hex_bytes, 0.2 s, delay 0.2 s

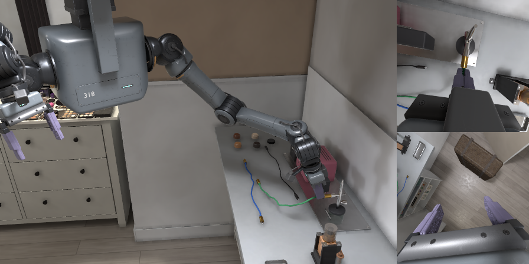R -403 423 770, 27 96 -10, -64 10 -76, 94. L 427 825 1070, 34 94 2, 6 0 -100, 5. Base. Camera 962, -1 46 89, 100 3 0

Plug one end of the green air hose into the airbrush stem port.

800800800800800800000807806800800800800CA1800800800
